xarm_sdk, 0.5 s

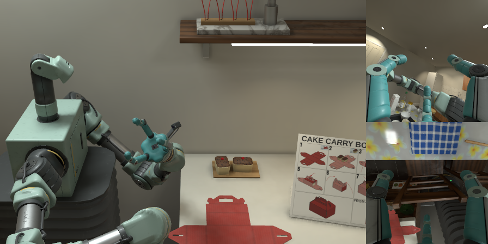R 360 -490 167, -7 -4 -100, -86 50 4, 142, tips 0 -82 147, 71 41 147, -71 41 147. L 333 -178 448, -33 -66 68, -30 76 59, 94, tips 0 55 147, 48 -27 146, -48 -27 147. Base. Camera 457 -1275 1102, -1 88 -48, 100 1 0
right.set_servo_cartesian([360.2, -489.7, 167.2, 177.5, -4.1, -120.0])
right.set_gripper_position(850)
right.move_thumb(0.0, -81.8, 146.7)
right.move_index(70.7, 40.8, 146.7)
right.move_middle(-70.7, 40.8, 146.7)
left.set_servo_cartesian([333.1, -177.8, 447.8, 40.8, -26.3, 0.5])
left.set_gripper_position(564)
left.move_thumb(0.0, 55.1, 146.5)
left.move_index(47.7, -27.3, 146.4)
left.move_middle(-48.0, -27.4, 146.6)
base.move(0.0, 0.0, 0.0)

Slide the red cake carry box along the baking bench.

right.set_servo_cartesian([360.5, -489.8, 167.1, 177.5, -4.1, -120.0])
left.set_servo_cartesian([333.3, -177.9, 447.6, 40.8, -26.4, 0.4])
left.set_gripper_position(566)
left.move_thumb(0.0, 55.9, 146.0)
left.move_index(47.9, -27.4, 146.4)
left.move_middle(-48.0, -27.4, 146.4)
base.move(-1.0, -1.8, 5.4)
